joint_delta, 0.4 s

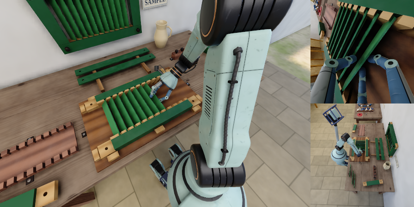R joints 36 17 118 48 76 29, 338 -56 24, 7 75 -65, -6 -65 -76, 31, tips 0 -24 146, 20 12 146, -19 11 146. Torso joints 194. Base. Head -37 56. Camera 34 168 517, 45 -33 -83, -60 -80 0

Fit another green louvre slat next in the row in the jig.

R532485472472541509501t500499499i500500500m499500500 B500500500 E501500
